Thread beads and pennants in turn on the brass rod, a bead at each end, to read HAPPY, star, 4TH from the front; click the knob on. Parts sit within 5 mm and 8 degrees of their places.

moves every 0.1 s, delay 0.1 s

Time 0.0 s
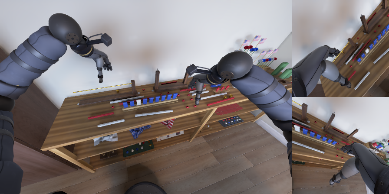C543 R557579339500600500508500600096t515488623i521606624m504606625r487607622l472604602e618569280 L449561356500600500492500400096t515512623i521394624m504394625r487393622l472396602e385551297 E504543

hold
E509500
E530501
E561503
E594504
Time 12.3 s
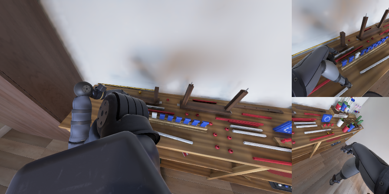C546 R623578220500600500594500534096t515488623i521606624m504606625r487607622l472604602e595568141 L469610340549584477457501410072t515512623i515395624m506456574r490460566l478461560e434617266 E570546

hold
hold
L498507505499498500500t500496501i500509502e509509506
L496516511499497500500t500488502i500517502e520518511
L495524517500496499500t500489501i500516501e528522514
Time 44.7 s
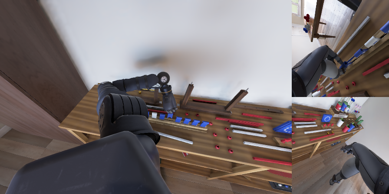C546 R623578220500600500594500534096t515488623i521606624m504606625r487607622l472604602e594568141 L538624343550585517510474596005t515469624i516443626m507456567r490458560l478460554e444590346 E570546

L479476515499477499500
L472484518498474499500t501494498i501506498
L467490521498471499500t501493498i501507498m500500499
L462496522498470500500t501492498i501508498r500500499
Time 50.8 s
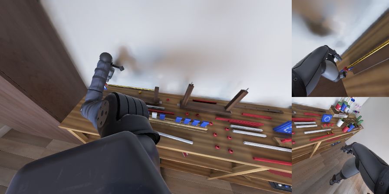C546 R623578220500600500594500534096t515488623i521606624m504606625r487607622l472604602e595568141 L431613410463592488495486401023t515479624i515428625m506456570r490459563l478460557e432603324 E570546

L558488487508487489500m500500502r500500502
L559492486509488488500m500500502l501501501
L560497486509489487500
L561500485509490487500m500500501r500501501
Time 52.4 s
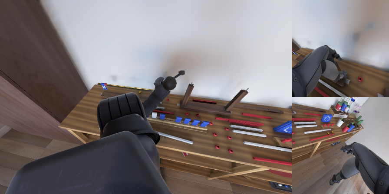C546 R623578220500600500594500534096t515488623i521606624m504606625r487607622l472604602e594568141 L537620389531588536558513419022t515479625i515427625m506457574r490460566l479461559e484630315 E570546

L525542505499487490500e521506481
L517542505498489492500e515504484
L509539505499492494500e508504488
L504535504499495496500
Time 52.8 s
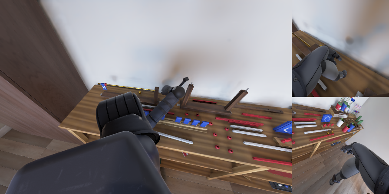C546 R623578220500600500594500534096t515488623i521606624m504606625r487607622l472604602e594568141 L547636391535585540572504430022t515479625i515427625m506457574r490460566l479461559e491632309 E570546

L501529503499497498500
L500521501
L499511501
hold
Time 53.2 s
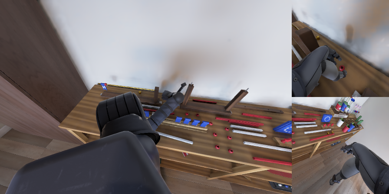C546 R623578220500600500594500534096t515488623i521606624m504606625r487607622l472604602e595568141 L549650392536584541575500434022t515479625i515427625m506457574r490460566l479461559e491633305 E570546

L500499500
hold
hold
hold
L499506501500499500500
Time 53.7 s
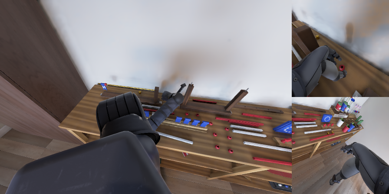C546 R623578220500600500594500534096t515488623i521606624m504606625r487607622l472604602e595568141 L549650392536584542575500434022t515479625i515427625m506457574r490460566l479461559e491633305 E570546

L497512502
L497516502e495500501
L498516502499500500500e492499505
L498513501e493499504
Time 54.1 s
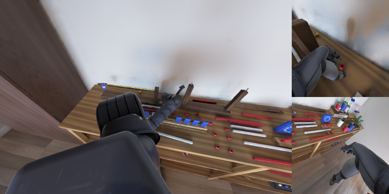C546 R623578220500600500594500534096t515488623i521606624m504606625r487607622l472604602e595568141 L548656393535584541576500435022t515479625i515427625m506457574r490460566l479461559e489633306 E570546

L498510501e496500501
hold
hold
hold
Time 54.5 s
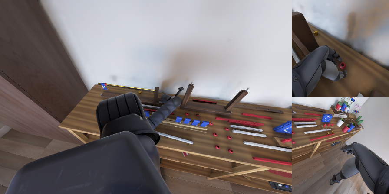C546 R623578220500600500594500534096t515488623i521606624m504606625r487607622l472604602e594568141 L547658394535584541576500435022t516478625i515427625m506457574r490460566l479461559e488633306 E570546

hold
L501500500t499495500i499504500
L501498500
Lt500495500i500504500
L500499500t500495500i500504500
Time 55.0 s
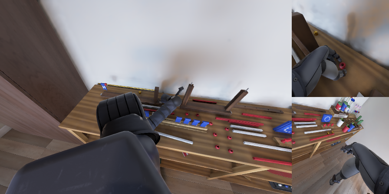C546 R623578220500600500594500534096t515488623i521606624m504606625r487607622l472604602e594568141 L547658393535584541576500435016t515474625i515430625m506457574r490460566l479461559e489633306 E570546

Lt500495500i500504500
Lt500495500i500504500
Lt500496500i500504500
Lt500495500i500505500
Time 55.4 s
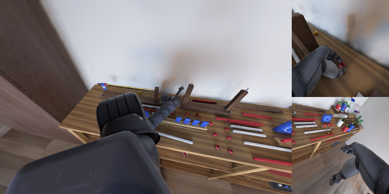C546 R623578220500600500594500534096t515488623i521606624m504606625r487607622l472604602e595568141 L547658393535584541576500435009t515469625i515434626m506457574r490460566l479461559e489633306 E570546

Lt500497499i500503499
Lt500491497i501509498m500500498r500500498l500500499
Lt501485494i502515495m500500497r500500497l500500497
Lt502483494i503516495m500500497
Li503517495m500500497r500500497
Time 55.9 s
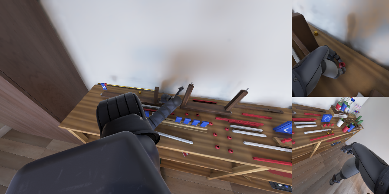C546 R623578220500600500594500534096t515488623i521606624m504606625r487607622l472604602e595568141 L547658393535584541576500435007t515467624i515435625m506457572r490460564l479461558e489633306 E570546

Lm500500497r500500497l501499498
L500499499m500500497l501499498
L500494498501500501500m500500497r500500497l501499498
L499489495502500502500m500500497l500500498
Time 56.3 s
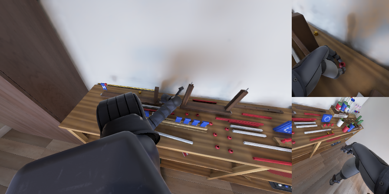C546 R623578220500600500594500534096t515488623i521606624m504606625r487607622l472604602e595568141 L547657393535584541576500435006t515467624i516435625m506457568r490460561l479460555e489633306 E570546

L498482490503500504500m500500497r500499497l500500498
L495475486504500506500
L492468483504501508500m500499497l500499498
L488463481505502510500r499499498e490500502
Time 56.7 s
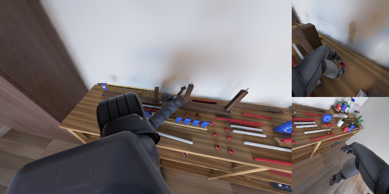C546 R623578220500600500594500534096t515488623i521606624m504606625r487607622l472604602e594568141 L545648388529584545575509435006t515467624i516435625m506457565r491459558l479460553e487634304 E570546

L482459480505502513500e486499506
L476457480504503515500e489500500
L468459485503504516500m500499499r500498499l500499499e492502491
L461462491501504516500e491502491
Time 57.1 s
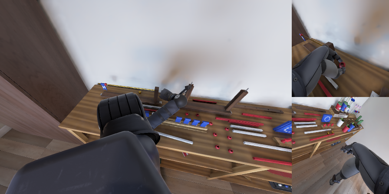C546 R623578220500600500594500534096t515488623i521606624m504606625r487607622l472604602e595568141 L536630380514585550569528433007t515467624i516435625m506456563r490459556l478459551e483634303 E570546

L455468498498505516500e490501493
L450474506495505516500e486500498
L446480514493506515500e485499501
L444484519492507514500
